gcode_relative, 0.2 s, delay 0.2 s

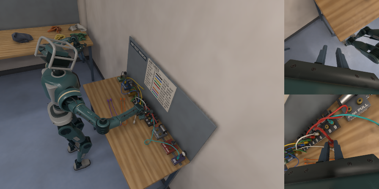R 553 -436 182, 46 15 -88, -32 -89 -32, 14. L 312 416 283, 19 -22 -96, -73 -68 1, 27. Base. Camera -53 -1132 1344, 44 56 -70, 85 -51 13

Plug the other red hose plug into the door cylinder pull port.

T1 G91 G1 X11.1 Y-44.1 Z-6.4 A-6.9 B-4.2 C-0.8 S0.0
